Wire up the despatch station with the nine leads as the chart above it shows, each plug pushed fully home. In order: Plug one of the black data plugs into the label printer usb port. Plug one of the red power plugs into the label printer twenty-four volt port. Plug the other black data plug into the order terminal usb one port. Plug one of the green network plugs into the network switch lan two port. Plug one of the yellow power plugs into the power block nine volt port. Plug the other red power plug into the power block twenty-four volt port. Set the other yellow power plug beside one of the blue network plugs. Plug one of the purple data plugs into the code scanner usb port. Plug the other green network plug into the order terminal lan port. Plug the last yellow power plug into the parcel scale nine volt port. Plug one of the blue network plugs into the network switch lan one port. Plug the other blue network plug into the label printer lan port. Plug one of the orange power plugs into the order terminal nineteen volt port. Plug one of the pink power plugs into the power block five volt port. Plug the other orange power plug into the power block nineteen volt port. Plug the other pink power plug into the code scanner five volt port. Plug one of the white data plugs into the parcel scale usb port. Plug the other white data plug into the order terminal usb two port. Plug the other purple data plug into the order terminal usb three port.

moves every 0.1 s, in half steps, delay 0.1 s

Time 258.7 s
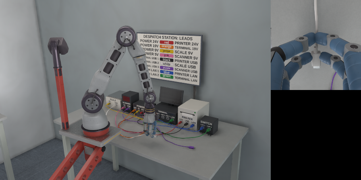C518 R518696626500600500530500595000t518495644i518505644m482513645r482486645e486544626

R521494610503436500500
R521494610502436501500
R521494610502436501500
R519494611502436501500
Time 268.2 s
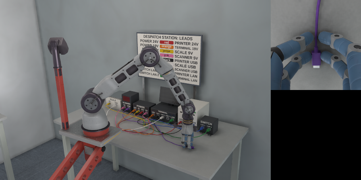C518 R572712610501600499540500592000t518493645i518507644m482514646r482486647e518572614

hold
hold
R500484500r500532482
R499462502502498501500
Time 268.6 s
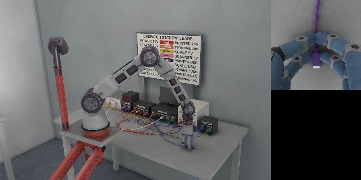C518 R572711610500600499540500592000t518495644i518505643m482514646r482487646e518571614

R495432511500494500500i500478487
R485420528500484500500
R466438566500464500500
R448468598499446502500
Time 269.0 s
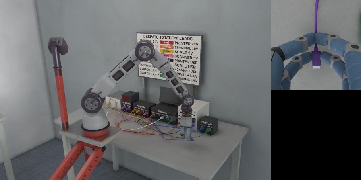C518 R569697616501600500528500596000t518495644i518505643m482514646r482487646e509561618

R442486618499436502500
R439490618502434501500
R439492618502434501500
R439492618500434500500
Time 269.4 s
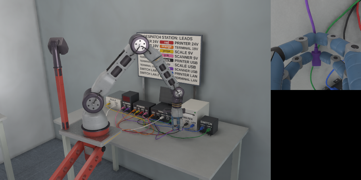C518 R558695638501600500487501599000t518495644i518505643m482514646r482487646e503556629

R440492619500434500500
R439492618502434501500
R440494619502434501500
R446500616502438501500
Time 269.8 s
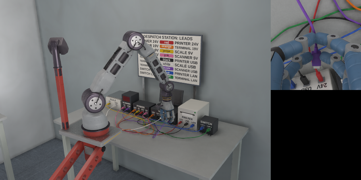C518 R544693667501600499437501578000t518495644i518505643m482514646r482487646e494553646

R470524599502454501500
R495546577502474501500
R512552550502488501500
R514540529
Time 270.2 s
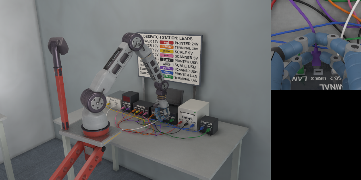C518 R541701684500600500420501560000t518495644i518505643m482514646r482487646e496559657

R509522511
R502508504
hold
hold
hold
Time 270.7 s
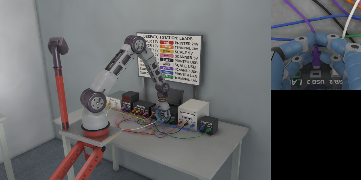C518 R542704685501600500420500560000t518495644i518505643m482514646r482487646e497561659

R508500506
R514500512
R516500516
R512500514
R511500515
